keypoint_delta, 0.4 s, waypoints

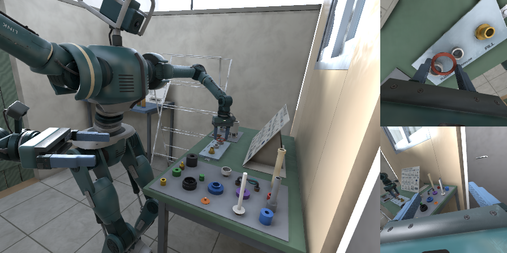R -193 194 394, 99 4 16, 16 0 -99, 110. L 201 395 1028, 0 100 -2, -98 -1 -18, 55. Base. Camera 458, 2 31 95, 100 -7 0

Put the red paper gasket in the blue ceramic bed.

R500500500 L509510535512500506493499497 B501500500
